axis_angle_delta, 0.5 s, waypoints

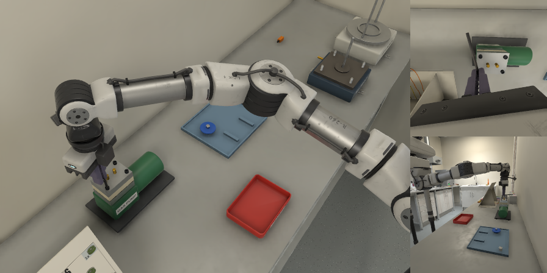R 832 251 169, -1 0 -100, 19 -98 0, 4. Base. Camera 379 533 866, 36 -55 -75, -82 -57 3

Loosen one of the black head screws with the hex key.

position: -0.8 0.9 0.0; rotation: 0.01 0.00 1.00 68.5; gripper: 0.0
base: 0.0 0.0 0.0
